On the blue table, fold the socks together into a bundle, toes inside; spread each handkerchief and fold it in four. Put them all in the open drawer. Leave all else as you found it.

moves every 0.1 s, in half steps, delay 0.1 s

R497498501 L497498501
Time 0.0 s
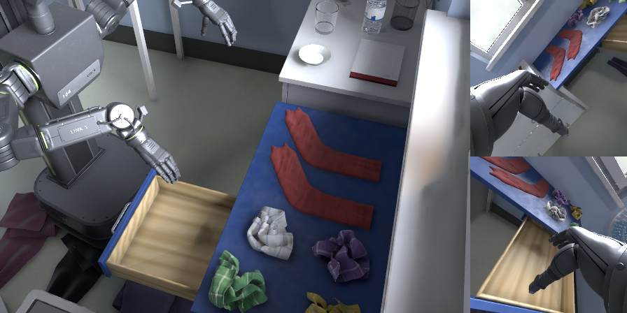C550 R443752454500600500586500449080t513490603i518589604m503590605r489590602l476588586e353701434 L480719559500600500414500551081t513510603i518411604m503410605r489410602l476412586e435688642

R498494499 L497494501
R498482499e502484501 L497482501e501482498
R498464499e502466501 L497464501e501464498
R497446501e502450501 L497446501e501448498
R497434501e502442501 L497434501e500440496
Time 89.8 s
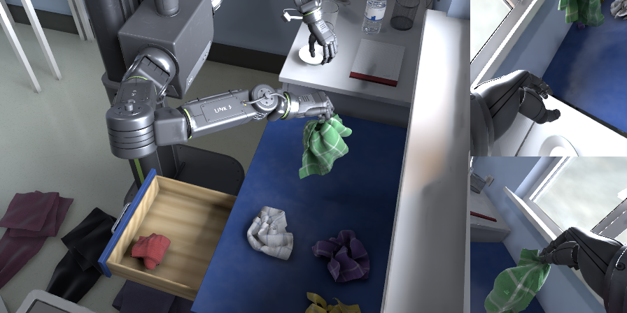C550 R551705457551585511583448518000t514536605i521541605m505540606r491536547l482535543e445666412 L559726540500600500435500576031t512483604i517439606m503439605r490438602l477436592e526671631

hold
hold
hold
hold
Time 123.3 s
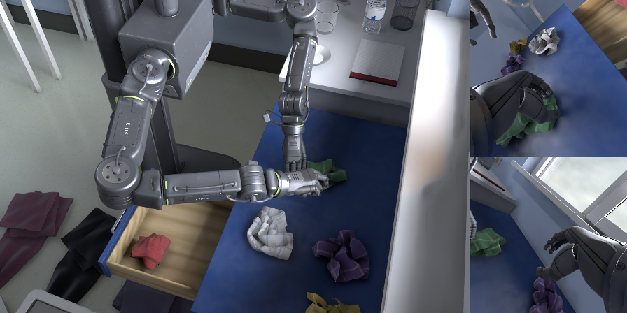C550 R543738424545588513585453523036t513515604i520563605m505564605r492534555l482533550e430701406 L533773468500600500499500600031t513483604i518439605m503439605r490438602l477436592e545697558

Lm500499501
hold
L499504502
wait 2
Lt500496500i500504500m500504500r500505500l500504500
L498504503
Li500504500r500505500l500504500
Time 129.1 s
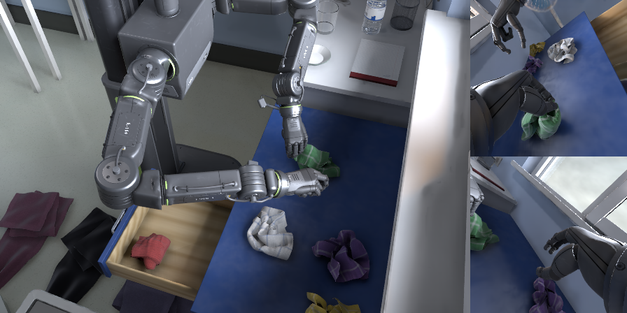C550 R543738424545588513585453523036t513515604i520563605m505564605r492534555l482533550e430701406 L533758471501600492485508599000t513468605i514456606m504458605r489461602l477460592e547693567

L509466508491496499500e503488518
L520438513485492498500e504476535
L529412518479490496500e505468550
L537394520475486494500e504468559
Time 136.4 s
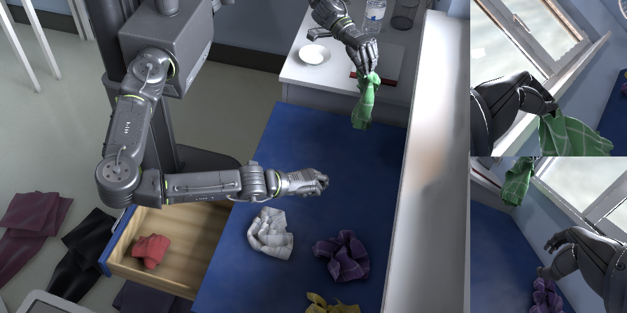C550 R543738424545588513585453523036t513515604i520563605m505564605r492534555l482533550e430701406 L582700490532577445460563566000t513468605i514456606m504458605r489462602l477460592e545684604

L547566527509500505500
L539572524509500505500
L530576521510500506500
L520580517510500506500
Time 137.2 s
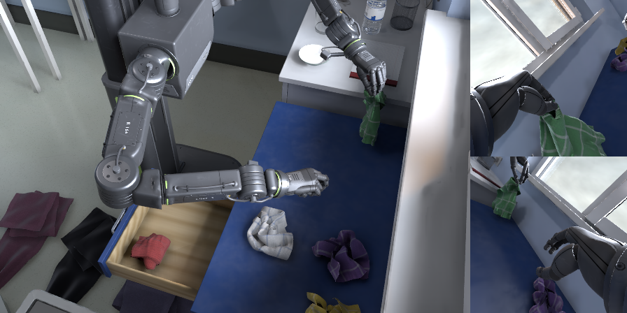C550 R543738424545588513585453523036t513515604i520563605m505564605r492534555l482533550e430701406 L591725496527585454456553573000t513468605i514456606m504458605r489462602l477460592e545689604

L451558470510500506500
L442552464509500505500
L439548462509500505500e509526463
L437548461509500505500e508524460
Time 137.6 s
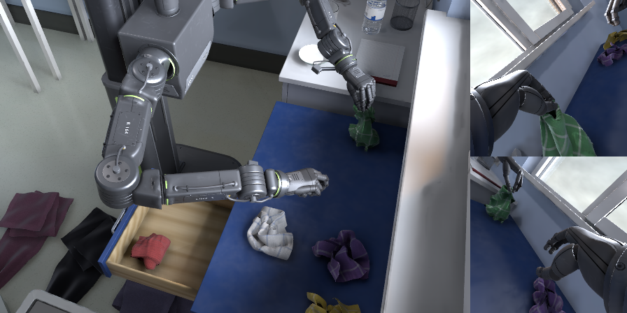C550 R543738424545588513585453523036t513515604i520563605m505564605r492534555l482533550e430701406 L584735491524588459455547576000t513468605i514456606m504458605r489462602l477460592e546695600

L439550462510500506500e507524458
L440554463510500506500
L443556467510500506500
L443556467510500506500
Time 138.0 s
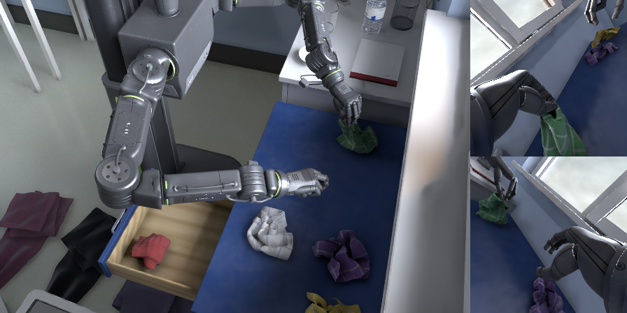C550 R543738424545588513585453523036t513515604i520563605m505564605r492534555l482533550e430701406 L574744485521591464453541578000t513468605i514456606m504458605r489462602l477460592e548700594

L443556467510500506500
L442556464510500506500
L442554464510500506500
L440552463510500506500
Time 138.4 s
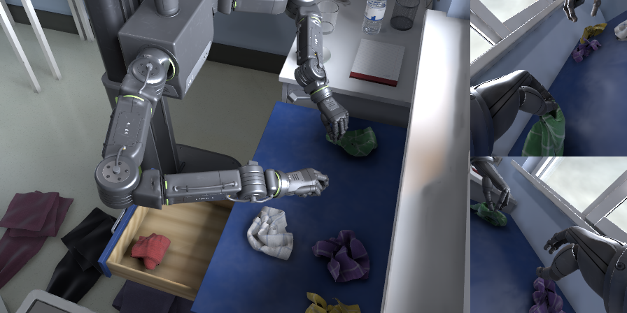C550 R543738424545588513585453523036t513515604i520563605m505564605r492534555l482533550e430701406 L565753479517594470452535580000t513468605i514456606m504458605r489462602l477460592e548705587

L439550465510500506500e496522446
L439550462512500507500
L439548462513502506500
L439544462512502507500
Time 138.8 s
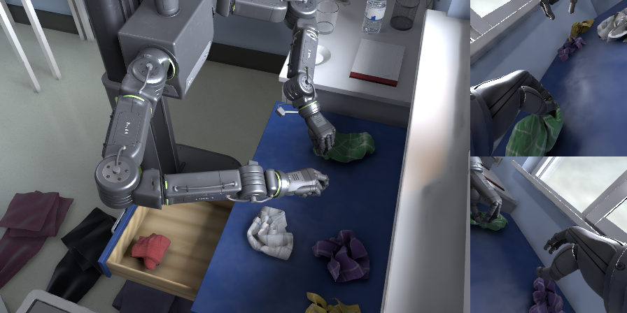C550 R543738424545588513585453523036t513515604i520563605m505564605r492534555l482533550e430701406 L555762473514596476450528582000t513468605i514456606m504458605r489462602l477460592e547710578

L447536467509500505500
L458526477507500504500
L473516486
hold
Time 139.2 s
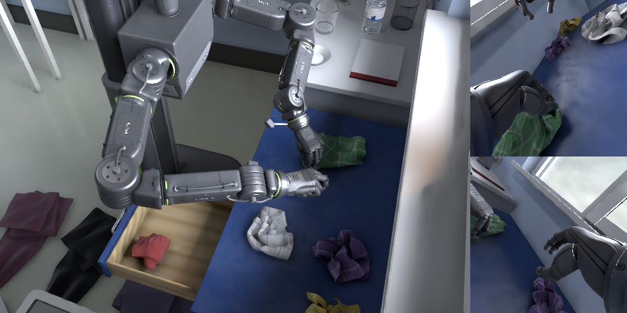C550 R543738424545588513585453523036t513515604i520563605m505564605r492534555l482533550e430701406 L547768468511598481450522584000t513468605i514456606m504458605r489462602l477460592e545713569

hold
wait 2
Lt501480492i503512496m500504498r500498500l499498500
Lt500494497i503501499m500494500r500492500l496490501
Lt499511500i502484501m500486500r498479501l498479501
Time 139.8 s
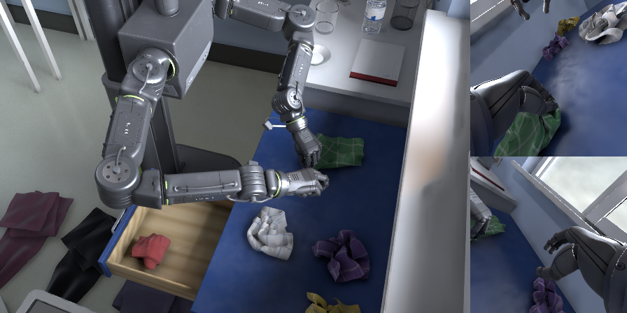C550 R543738424545588513585453523036t513515604i520563605m505564605r492534555l482533550e430701406 L546769467511598482450521584000t514468605i515456606m503458605r489462602l477460592e545714568

Lt498516499i500481500m500483500r499477501l500479500
Lt498518500i500480499m500484500r500484500
Lt499511500i500490498r501491499
Lt500504500r501497499l501496499
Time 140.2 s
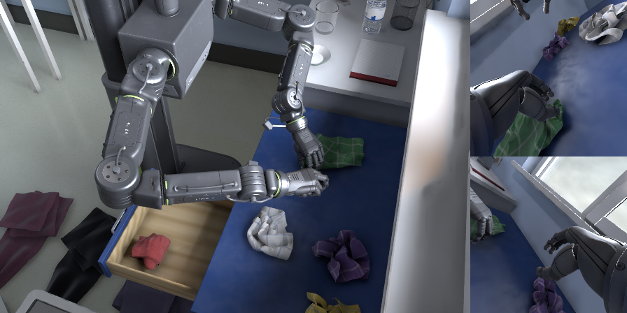C550 R543738424545588513585453523036t513515604i520563605m505564605r492534555l482533550e430701406 L546769467511598482450521584027t513481604i517440606m503441605r488439603l476439593e545714568

hold
hold
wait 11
L496480502503498502500
L495458504507498504500
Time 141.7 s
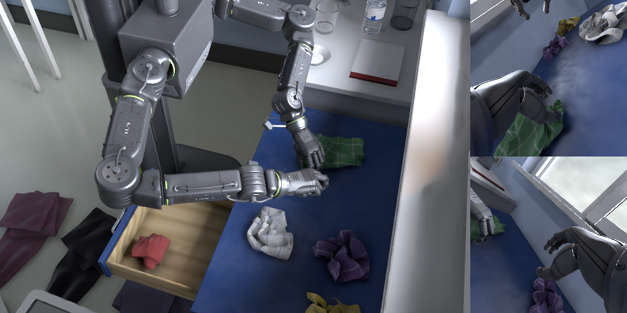C550 R543738424545588513585453523036t513515604i520563605m505564605r492534555l482533550e430701406 L546769467511598482450521584036t513485604i517436605m503437605r489437602l477435592e545714568

L498428508510494506500e510442492
L503412514512490507500e511424493
L517412534512486507500e512430512
L532426555512484507500e512440538
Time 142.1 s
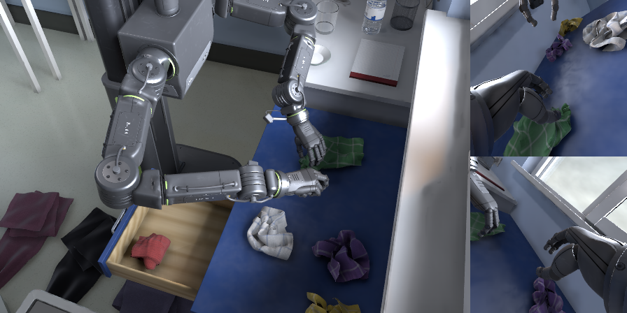C550 R543738424545588513585453523036t513515604i520563605m505564605r492534555l482533550e430701406 L546760468508599487447516583036t513485604i517436605m503436605r489437602l477435592e546706567

L545444575510484506500
L552456584509484505500
L556468588507484504500
L559474591507484504500
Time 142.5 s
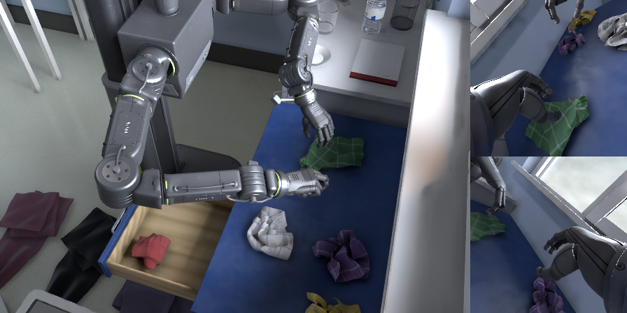C550 R543738424545588513585453524036t513515604i520563605m505564605r492534555l482533550e430700406 L552749478505600493439509579036t513485604i517436605m503436605r489436602l477435592e548698575

L561478592504482505500e501480575
L562480590504482505500
L563482588504482505500
L566486588507484504500
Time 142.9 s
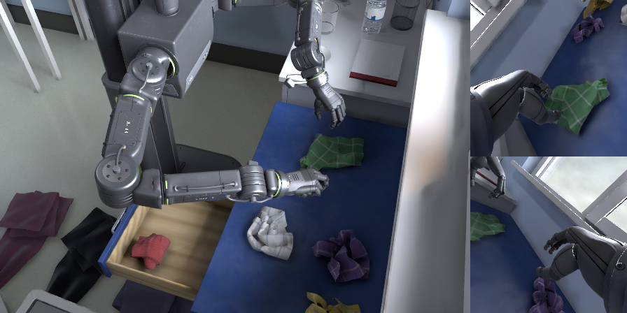C550 R543738424545588513585453524036t513515604i520563605m505564605r492534555l482533550e430700406 L562745493503600496432505573036t513485604i517436605m503436605r489436602l477435592e548695588

L570488585505484503500
L569490582505486503500
L559492569502488504500
L545496553503490502500e491490534
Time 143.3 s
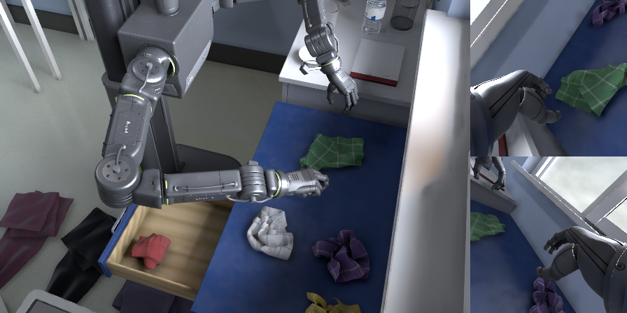C550 R543738424545588513585453523036t513515604i520563605m505564605r492534555l482533550e430700406 L573743507501600499425501566036t513485604i517436605m503436605r489436602l477435592e547693598

L527498533502494501500
hold
hold
hold
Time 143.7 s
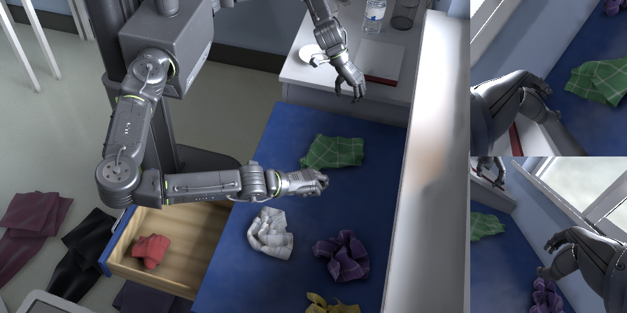C550 R543738424545588513585453523036t513515604i520563605m505564605r492534555l482533550e430701406 L579743513500600500423500563036t513485604i517436605m503436605r489436602l477435592e546692603

hold
L503502495500494500500t500499500m500501500r500502500l500502500
L507504485500486500500t500493499i500503500m500502499
L514512473500476500500t500498500i500501500m500503500
L517518466500470500500t500496500i500502500m500501500r500501500
